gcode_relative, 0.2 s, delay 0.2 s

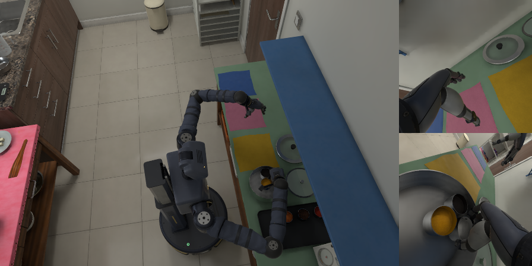R 537 -50 823, 26 -2 -97, 9 100 0, 38, tips 15 10 124, 15 80 125, 6 45 62, -10 43 56, -22 41 51. L 530 340 953, 0 0 -100, -100 0 0, 96, tips 15 12 123, 21 -106 124, 4 -106 125, -13 -107 122, -28 -104 102. Base. Camera 52 -527 2378, 7 50 -86, 97 -23 -6

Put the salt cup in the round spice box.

T1 G91 G1 X0.0 Y0.0 Z0.0 A0.0 B0.0 C0.0 S43.6
T1 M100 (thumb) -0.8 -18.4 0.9
T1 M100 (index) -1.1 17.3 1.8
